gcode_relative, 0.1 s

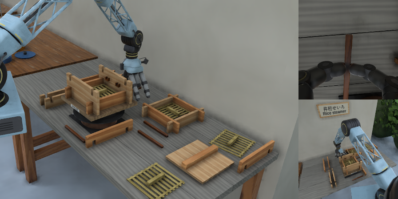R 750 334 65, 1 -3 -100, 14 -99 3, 5, tips 0 -16 158, 30 112 167, 0 12 160, -30 112 168. Base. Camera 79 -1117 847, 42 78 -46, 89 -44 6

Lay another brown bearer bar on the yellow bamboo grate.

G91 G1 X-0.6 Y0.6 Z22.5 A0.0 B0.0 C0.0 S0.0
M100 (index) 0.0 -2.3 1.7
M100 (ring) 0.0 -0.9 0.8
